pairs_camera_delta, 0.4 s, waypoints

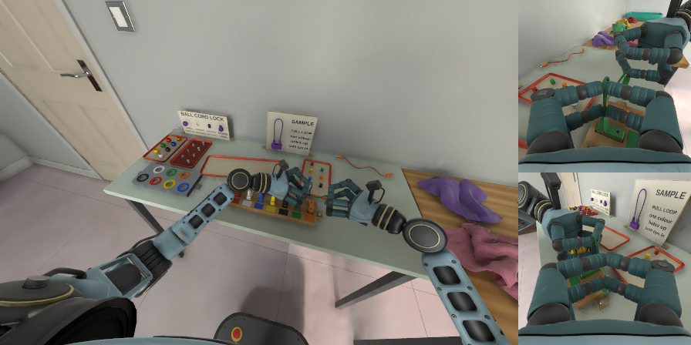R 198 56 510, -66 -33 67, 73 -48 48, 0, tips 19 -3 109, 19 6 111, -19 5 110, -19 -6 110. L 155 48 539, 97 12 23, 8 71 -70, 0, tips 19 5 109, 19 -8 109, -19 -8 110, -19 8 110. Base. Camera 513, 0 -70 -71

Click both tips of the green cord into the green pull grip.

R: position x=+0 y=+0 z=+0 thumb thumb_x=+0 thumb_y=+14 thumb_z=-14 index index_x=+0 index_y=-22 index_z=-23 middle middle_x=+0 middle_y=-20 middle_z=-21 ring ring_x=+0 ring_y=+20 ring_z=-22 | L: position x=+4 y=+1 z=+2 grip=+1 thumb thumb_x=+0 thumb_y=-7 thumb_z=-5 index index_x=+0 index_y=+11 index_z=-8 middle middle_x=+0 middle_y=+12 middle_z=-10 ring ring_x=+0 ring_y=-12 ring_z=-10 | base forward=+0 left=+0 turn_left=+0.0
